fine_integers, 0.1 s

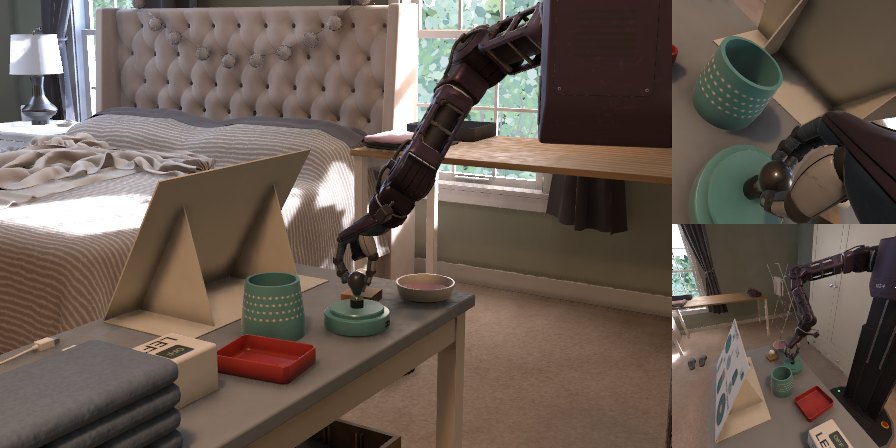R 447 -223 90, -1 0 -100, 98 -21 -1, 26, tips 12 20 104, 20 58 105, 5 58 105, -8 34 48, -18 34 43. Base. Camera -31 1165 516, 34 -91 -22, -94 -35 -1
44673,-22339,9014,-24420,-19699,146,2585,1217,1960,10414,2015,5785,10539,542,5825,10477,-789,3415,4817,-1798,3391,4340,0,0,0

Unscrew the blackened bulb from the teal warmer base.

44581,-22331,8881,-18662,-25228,140,1072,1519,4257,9715,1818,4482,10189,490,4772,10126,-890,3506,4728,-1774,3393,4316,-12,-15,0
